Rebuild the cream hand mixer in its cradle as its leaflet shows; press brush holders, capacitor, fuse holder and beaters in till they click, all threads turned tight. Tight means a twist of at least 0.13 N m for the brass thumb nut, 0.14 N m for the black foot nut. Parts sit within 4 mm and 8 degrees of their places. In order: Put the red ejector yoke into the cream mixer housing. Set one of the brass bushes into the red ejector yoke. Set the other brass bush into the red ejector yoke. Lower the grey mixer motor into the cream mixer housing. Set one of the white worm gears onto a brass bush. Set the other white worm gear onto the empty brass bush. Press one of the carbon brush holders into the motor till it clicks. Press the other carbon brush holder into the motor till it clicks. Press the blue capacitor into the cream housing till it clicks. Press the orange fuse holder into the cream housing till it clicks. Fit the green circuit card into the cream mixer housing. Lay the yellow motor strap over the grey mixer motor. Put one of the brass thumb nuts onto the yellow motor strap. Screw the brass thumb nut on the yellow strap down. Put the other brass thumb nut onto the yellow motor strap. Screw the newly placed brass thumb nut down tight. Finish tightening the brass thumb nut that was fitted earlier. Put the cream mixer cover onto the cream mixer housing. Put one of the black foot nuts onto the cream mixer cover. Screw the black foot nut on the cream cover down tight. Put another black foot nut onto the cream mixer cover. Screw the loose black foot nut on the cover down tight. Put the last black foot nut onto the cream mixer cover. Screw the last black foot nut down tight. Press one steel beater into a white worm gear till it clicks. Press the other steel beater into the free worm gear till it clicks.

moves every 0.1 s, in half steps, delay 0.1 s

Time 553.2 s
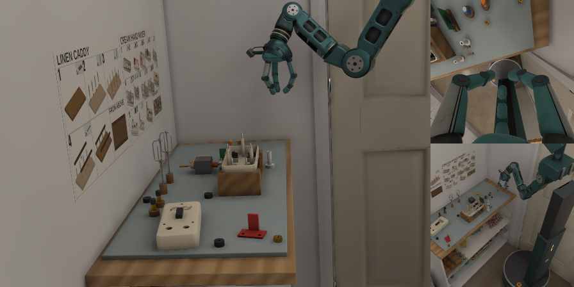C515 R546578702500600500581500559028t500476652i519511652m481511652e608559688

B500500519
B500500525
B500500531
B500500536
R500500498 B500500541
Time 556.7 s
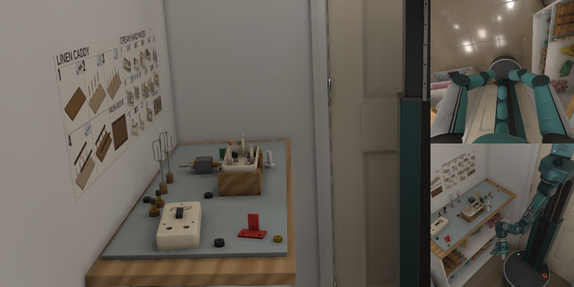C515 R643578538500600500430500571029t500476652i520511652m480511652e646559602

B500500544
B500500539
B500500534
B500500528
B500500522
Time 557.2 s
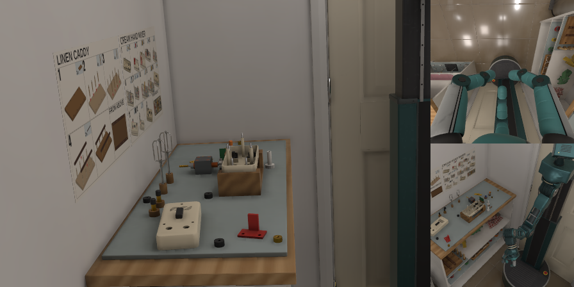C515 R661578536500600500420500560029t500476652i520511652m480511652e656559599

R498500500 B500500516
B500500510
B500500505
B503500497
B509500487
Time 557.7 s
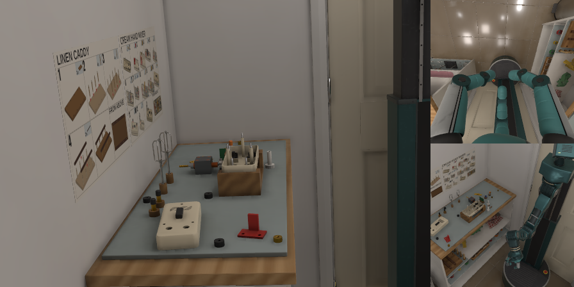C515 R667578536500600500417500556029t500476652i520511652m480511652e659559599

B517500476
R496502496 B525499465
B532499455
B538498447
B544498439
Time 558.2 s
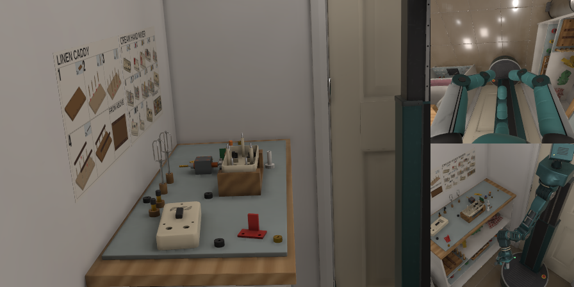C515 R651578525500600500424500565029t500476652i520511652m480511652e653559590

B548497432
R496500500 B552496427
B555496423
B557496423
B558496421
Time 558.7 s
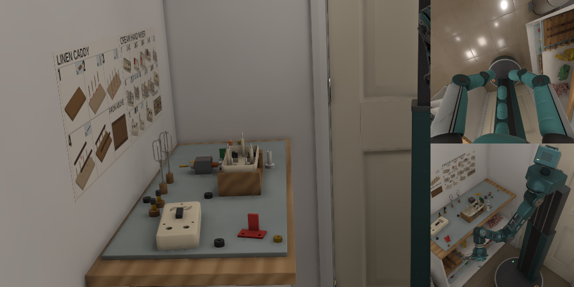C515 R612578506500600500444500583029t500476652i520511652m480511652e632559569

B558496420
B556496422
B553496426
B550496432
B545497438
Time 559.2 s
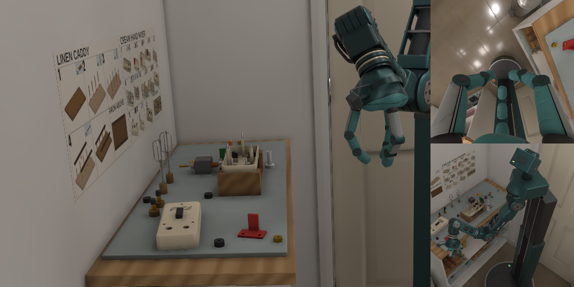C515 R565578498500600500471500596029t500476652i520511652m480511652e602559552

B540497446
B534498455
R504498500 B527498465
B519499474
B512499484
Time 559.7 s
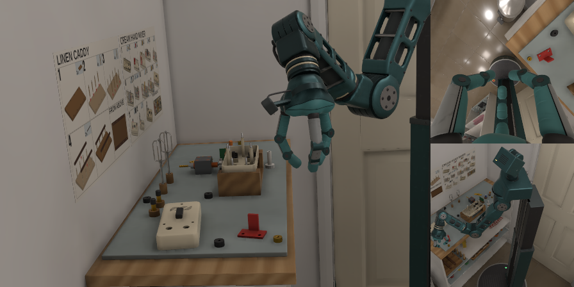C515 R536578499501600500489500599029t500476652i520511652m480511652e580559546

R506498503 B505499493
B498499492
B494499483
B490499469
R500498504 B487500457
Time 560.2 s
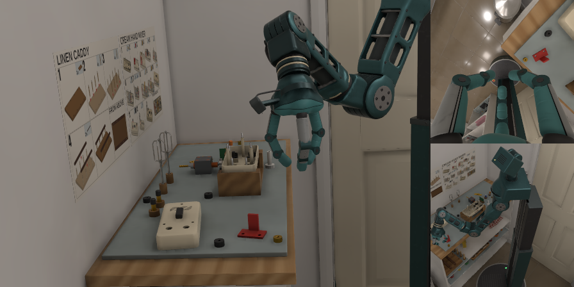C515 R533578503500600500493500600029t500476652i520511652m480511652e577559547

B484500447
B482500439
B479501432
B477501425
R502498502 B475501420
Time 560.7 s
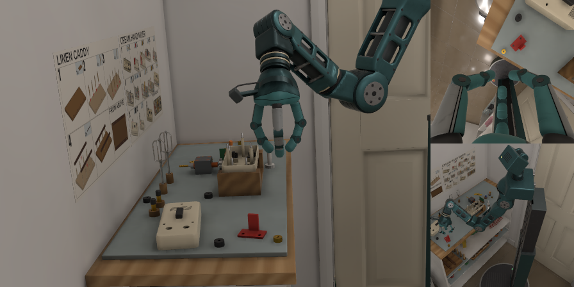C515 R526578530500600500513500599029t500476652i520511652m480511652e579559562

B474502416
B474502412
R500500500 B474502413
B474502417
B475502420
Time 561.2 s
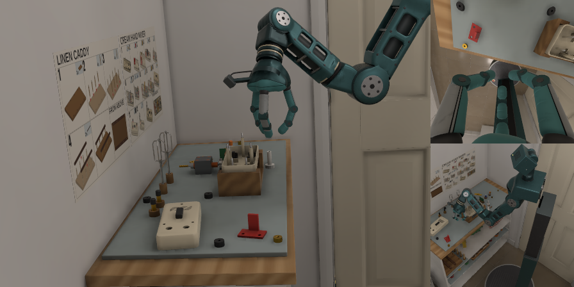C515 R527578569500600499541500591029t500476652i520511652m480511652e587559585

B477502425
B479502433
B481502442
R498502498 B484501452
B488501463
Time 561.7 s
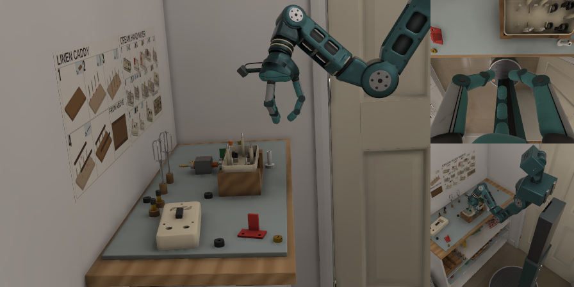C515 R537578601500600499562500578029t500476652i520511652m480511652e599559602

R498500496 B492501474
B496501486
R496502498
hold
hold
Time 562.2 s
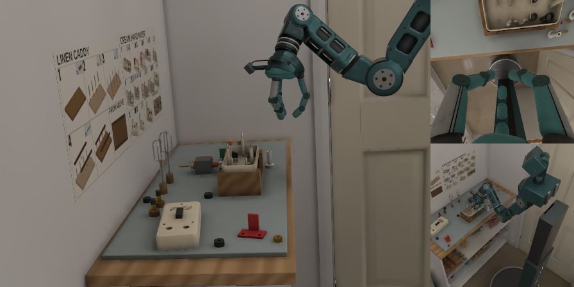C515 R541578608500600500567500574029t500476652i520511652m480511652e604559607

hold
R502498500
hold
hold
hold
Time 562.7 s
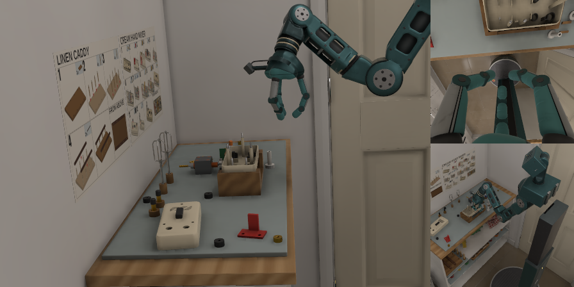C515 R541578608500600500567500574029t500476652i520511652m480511652e604559606

R490508479500498500500 B500500500
R481516454500496500500
R471522431500492500500
R465526418500488500500
R461528411500486500500
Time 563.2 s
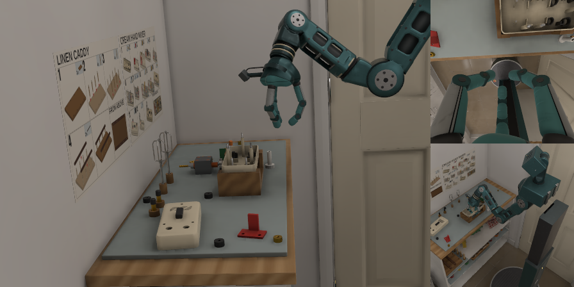C515 R536581597500600500564500577029t500476652i520511652m480511652e603559603

R461528411500486502500
R463528414500484502500
R463528414500482502500
R463528414500482502500
R463528414500484500500
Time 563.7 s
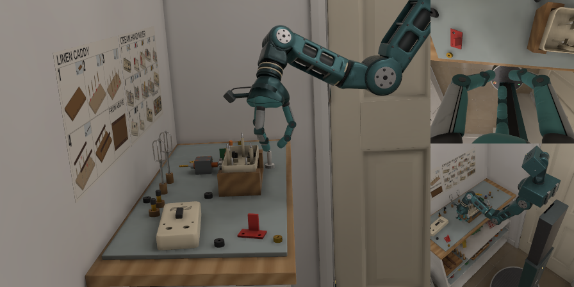C515 R526589573500600500551499586029t500476652i520511652m480511652e597556593

R463528414498484500500
R461528411498484502500
R463528414500486502500
R465526416500488502500
R469520430498492502500
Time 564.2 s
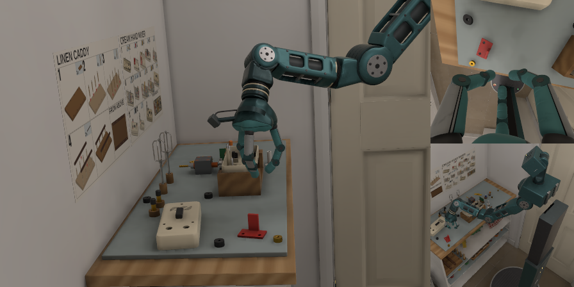C515 R516597549501600501539499592029t500476652i520511652m480511652e587547582

R477514451498496502500
R488508477
R497502494
hold
hold
